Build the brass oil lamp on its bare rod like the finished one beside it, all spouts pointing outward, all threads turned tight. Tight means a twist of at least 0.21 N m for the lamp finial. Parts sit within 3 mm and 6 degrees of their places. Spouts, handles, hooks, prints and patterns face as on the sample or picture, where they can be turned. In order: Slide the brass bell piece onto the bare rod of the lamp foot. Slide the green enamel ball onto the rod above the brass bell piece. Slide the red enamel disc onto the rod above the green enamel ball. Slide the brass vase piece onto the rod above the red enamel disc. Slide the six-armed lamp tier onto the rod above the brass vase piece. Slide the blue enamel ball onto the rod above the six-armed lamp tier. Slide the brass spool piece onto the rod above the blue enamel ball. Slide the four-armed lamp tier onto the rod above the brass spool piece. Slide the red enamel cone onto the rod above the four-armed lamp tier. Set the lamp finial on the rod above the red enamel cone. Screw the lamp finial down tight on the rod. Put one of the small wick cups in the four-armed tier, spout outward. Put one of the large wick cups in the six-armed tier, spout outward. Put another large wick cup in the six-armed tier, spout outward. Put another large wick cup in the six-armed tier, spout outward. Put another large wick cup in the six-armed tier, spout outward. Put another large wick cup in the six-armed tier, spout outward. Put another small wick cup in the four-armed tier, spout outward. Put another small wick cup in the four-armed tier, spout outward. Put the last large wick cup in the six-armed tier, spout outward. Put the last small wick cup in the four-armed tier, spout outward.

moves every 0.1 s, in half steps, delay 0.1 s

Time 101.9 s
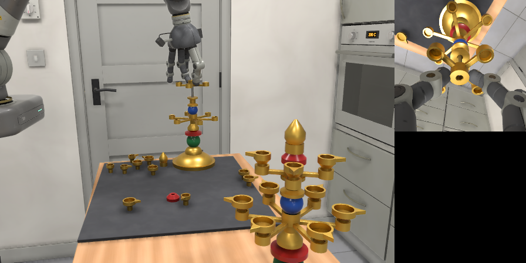C514 R494536557515598509447500585023t500475675i530601674m500521678r470595676e401437507

R500536500
R500528500
R498516499
R500506500
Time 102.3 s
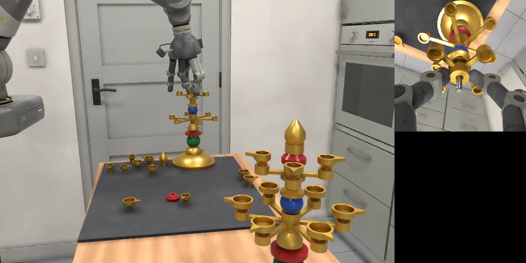C514 R495543557515598509447500585023t500475675i530601674m500521678r470595676e403439506

hold
hold
R498500499t500511497i500499500m500483494
Rt500501501i500503498m500494499r500505498
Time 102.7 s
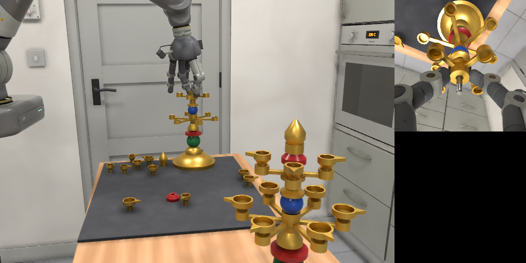C514 R495543557515598509447500585023t500475675i530600674m500521678r470595676e404439506

Rt500475508i500512493m500522506r500513494
Rt500449506i500519487m500553505r500522488
Rt500440499i500519486m500562500r500520487
Rt500454493m500541496r500514489
